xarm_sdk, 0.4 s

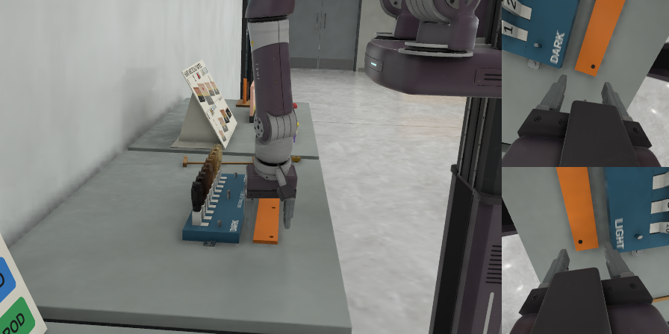R 362 -182 51, -1 23 -97, 100 0 -1, 68. L 357 212 61, 4 -27 -96, -99 -16 1, 68. Base. Camera 327 1191 474, 7 -95 -29, -100 -8 3
right.set_servo_cartesian([362.5, -182.4, 50.6, -179.5, -13.2, 90.0])
right.set_gripper_position(611)
left.set_servo_cartesian([357.1, 211.6, 60.6, 179.6, -15.7, -80.5])
left.set_gripper_position(619)
base.move(0.0, 0.0, 0.0)

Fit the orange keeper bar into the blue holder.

right.set_servo_cartesian([362.5, -182.6, 50.5, -179.5, -13.2, 90.0])
left.set_servo_cartesian([366.1, 190.5, 46.6, 179.6, -13.7, -90.0])
base.move(0.0, -0.1, 0.0)
